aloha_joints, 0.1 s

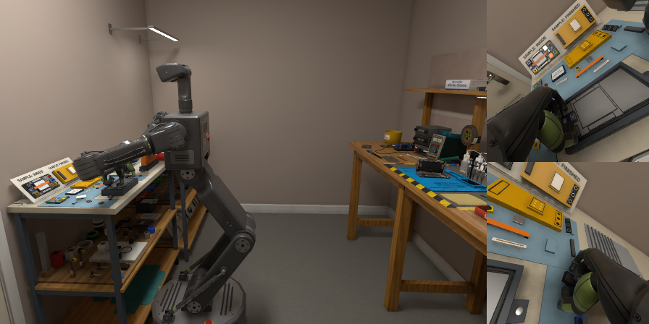R joints 90 47 -116 128 -142 84 -65, 421 -199 -4, 0 -1 -100, 92 -39 0, 19, tips 17 23 106, 17 71 108, 6 43 74, -10 40 66, -22 39 60. L joints 73 31 -91 132 36 -98 97, 380 57 31, 0 0 -100, -100 1 0, 12, tips 18 -28 107, 17 -66 108, 6 -43 74, -10 -41 66, -22 -39 59. Torso joints 429. Base. Camera -300 1425 518, 4 -97 -25, -100 -4 -1
[1.271, 0.538, -1.589, 2.298, 0.625, -1.711, 1.687, 0.12, 0.018, -0.028, 0.107, 0.017, -0.066, 0.108, 0.006, -0.043, 0.074, -0.010, -0.041, 0.066, -0.022, -0.039, 0.059, 1.578, 0.824, -2.023, 2.237, -2.475, 1.466, -1.137, 0.20, 0.017, 0.023, 0.106, 0.017, 0.071, 0.108, 0.006, 0.043, 0.074, -0.010, 0.040, 0.066, -0.022, 0.039, 0.060, 0.429, 0.000, 0.000, 0.000]

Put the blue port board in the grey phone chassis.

[1.268, 0.556, -1.615, 2.288, 0.526, -1.682, 1.680, 0.13, 0.018, -0.028, 0.107, 0.017, -0.066, 0.107, 0.006, -0.043, 0.074, -0.010, -0.040, 0.065, -0.021, -0.039, 0.059, 1.585, 0.829, -2.012, 2.234, -2.447, 1.466, -1.138, 0.17, 0.018, 0.028, 0.106, 0.017, 0.068, 0.109, 0.006, 0.044, 0.075, -0.010, 0.040, 0.066, -0.021, 0.039, 0.060, 0.429, 0.000, 0.000, 0.000]
